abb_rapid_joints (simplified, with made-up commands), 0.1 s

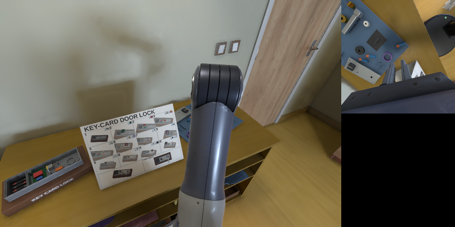R joints 43 38 72 -1 68 74, 431 -350 187, 0 -3 -100, -89 45 -1, 18. Torso joints 478. Base. Camera 12 105 734, 64 -43 -64, -55 -83 0
MoveAbsJ [42.9,38.2,72.5,-1.2,68.2,74.3], v10, fine, tool0;
g_MoveTo 17.7;
Set_torso [478.0];
Set_base [0.0,0.0,0.0];

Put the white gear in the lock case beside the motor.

MoveAbsJ [46.1,45.5,64.8,-1.1,68.5,73.1], v400, fine, tool0;
Set_base [0.0,-0.1,0.0];
